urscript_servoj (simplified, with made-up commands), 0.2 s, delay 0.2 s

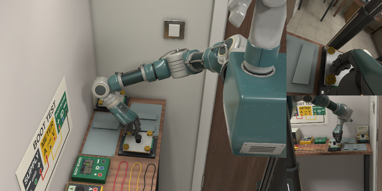R joints 35 47 -48 65 80 -106 -147, 410 -351 40, -2 0 -100, -91 42 2, 30, tips 15 24 124, 24 69 125, 6 70 125, -10 40 66, -21 39 59. Torso joints 856. Base. Camera 290 770 1108, 4 -78 -62, -100 -5 0
servoj([0.6190, 0.8258, -0.8357, 1.1301, 1.3983, -1.8504, -2.5591])
rq_move(174)
set_thumb([0.015, 0.024, 0.124])
set_index([0.024, 0.069, 0.125])
set_middle([0.006, 0.070, 0.125])
set_ring([-0.010, 0.040, 0.066])
set_little([-0.021, 0.039, 0.059])
set_torso([0.856])
set_base([0.000, 0.000, 0.0000])

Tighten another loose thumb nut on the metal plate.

servoj([0.6121, 0.8277, -0.8327, 1.1334, 1.3962, -1.8362, -2.5638])
rq_move(199)
set_thumb([0.015, 0.028, 0.124])
set_index([0.024, 0.065, 0.125])
set_middle([0.006, 0.064, 0.125])
set_ring([-0.010, 0.041, 0.066])
set_base([0.000, 0.000, -0.0001])
